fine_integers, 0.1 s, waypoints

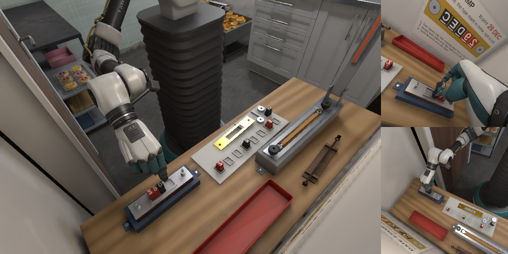R 547 -508 116, 27 0 -96, 96 -6 27, 4, tips 15 34 124, 16 59 125, 7 45 63, -10 42 56, -22 42 51. Base. Camera 820 -591 551, -56 38 -73, 63 78 -8
54706,-50769,11624,21395,20099,2986,376,1544,3352,12402,1564,5943,12515,680,4513,6308,-999,4210,5629,-2192,4211,5096,0,0,0

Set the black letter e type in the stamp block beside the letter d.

54508,-50724,9534,21652,19461,3279,0,1619,4629,11950,1762,4603,12047,677,4512,6294,-954,4090,5746,-2157,4217,5107,29,25,-4
